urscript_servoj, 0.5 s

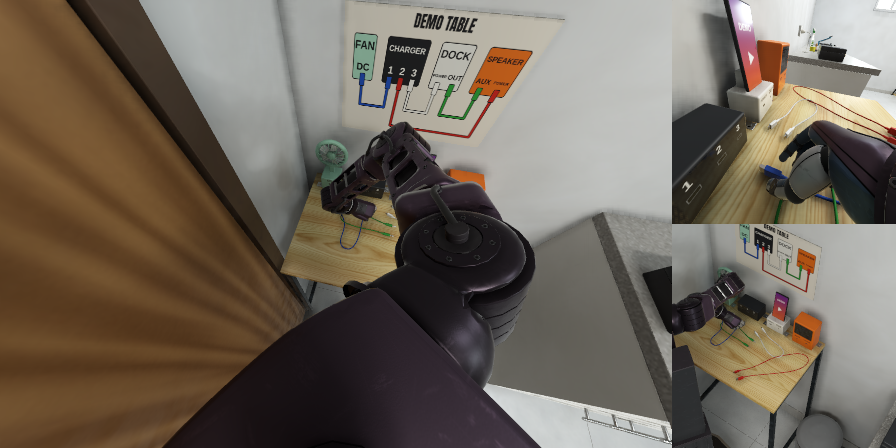R joints 63 47 -123 75 -118 78 34, 362 -436 882, 28 -46 -85, -88 -47 -4, 14, tips 12 21 105, 13 59 106, 5 36 62, -8 33 55, -18 33 50. Torso joints 856. Base. Head -42 60. Camera 100 -48 1560, 37 -33 -87, -67 -74 0
servoj([1.0949, 0.8180, -2.1537, 1.3167, -2.0652, 1.3692, 0.6014])
rq_move(211)
set_thumb([0.012, 0.021, 0.105])
set_index([0.013, 0.059, 0.106])
set_middle([0.005, 0.036, 0.062])
set_ring([-0.008, 0.033, 0.055])
set_little([-0.018, 0.033, 0.050])
set_torso([0.856])
set_base([0.000, 0.000, 0.0000])
set_head([-0.7409, 1.0517])

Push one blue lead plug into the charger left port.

servoj([1.0420, 0.7801, -2.1429, 1.2192, -2.0484, 1.3250, 0.5801])
rq_move(210)
set_middle([0.005, 0.037, 0.062])
set_ring([-0.008, 0.034, 0.055])
set_base([0.000, 0.000, 0.0001])
set_head([-0.7387, 1.0506])
